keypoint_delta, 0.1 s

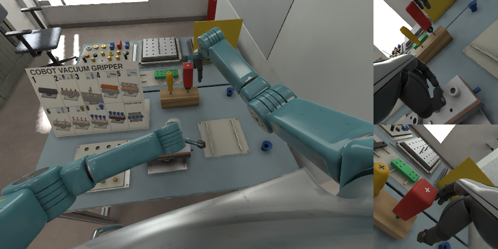R 51 486 606, 0 100 0, -10 0 100, 75, tips 15 2 124, 24 92 125, 6 92 125. L -40 565 314, 1 100 0, 12 0 -99, 0, tips 18 -35 105, 20 -54 108, 7 -43 67. Base. Head -17 56. Camera 673, 0 83 56, 100 0 0

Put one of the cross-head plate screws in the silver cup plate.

R500500500t500499500i500500500m500500500 L498505500498499498498499498t500498499i500503499m500500500 B500500500 E501500
